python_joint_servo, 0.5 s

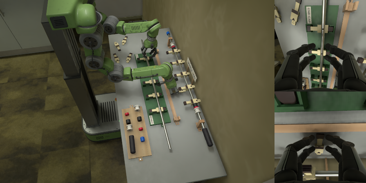R joints 9 -5 31 76 153 98 51, 562 -266 22, 34 -1 -94, 0 100 -1, 29, tips 19 -22 147, 18 22 146, -18 23 146, -18 -23 147. L joints -29 -15 76 48 121 151 -33, 426 -5 135, -11 0 -99, 99 0 -11, 25, tips 19 21 147, 18 -21 146, -18 -20 146, -18 21 146. Torso joints 797. Base. Camera 179 -1058 1231, 9 56 -82, 99 -17 -1
right.servo_j([0.163, -0.079, 0.537, 1.323, 2.662, 1.718, 0.882])
right.gripper.move(0.029)
right.move_thumb(0.019, -0.022, 0.147)
right.move_index(0.018, 0.022, 0.146)
right.move_middle(-0.018, 0.023, 0.146)
right.move_ring(-0.018, -0.023, 0.147)
left.servo_j([-0.498, -0.260, 1.330, 0.829, 2.104, 2.638, -0.577])
left.gripper.move(0.025)
left.move_thumb(0.019, 0.021, 0.147)
left.move_index(0.018, -0.021, 0.146)
left.move_middle(-0.018, -0.020, 0.146)
left.move_ring(-0.018, 0.021, 0.146)
torso.move(0.797)
base.move(0.000, 0.000, 0.000)

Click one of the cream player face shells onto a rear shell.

right.servo_j([0.165, -0.072, 0.531, 1.315, 2.668, 1.712, 0.883])
right.gripper.move(0.021)
right.move_thumb(0.019, -0.017, 0.147)
right.move_index(0.018, 0.018, 0.146)
right.move_middle(-0.018, 0.018, 0.146)
right.move_ring(-0.018, -0.015, 0.147)
left.servo_j([-0.498, -0.258, 1.329, 0.828, 2.104, 2.638, -0.578])
left.gripper.move(0.026)
left.move_index(0.018, -0.021, 0.147)
